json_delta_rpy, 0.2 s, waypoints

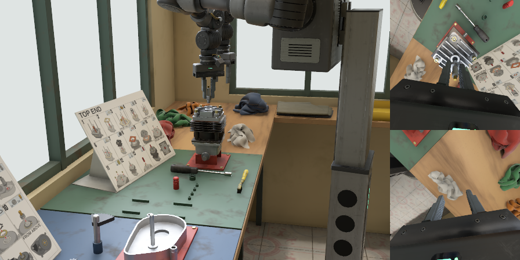R 489 -311 1083, 0 0 -100, 98 -20 0, 52. L 425 -13 1077, 1 0 -100, 76 65 0, 20. Base. Camera -250 1547 1435, 41 -87 -28, -91 -42 -1

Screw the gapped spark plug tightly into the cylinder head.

{"right": {"position": {"x": 0.2, "y": -0.4, "z": -0.2}}, "left": {"position": {"x": 1.2, "y": -1.0, "z": -15.4}, "rotation": {"roll": 0.4, "pitch": 0.3, "yaw": 0.0}, "grip": 0.15}}
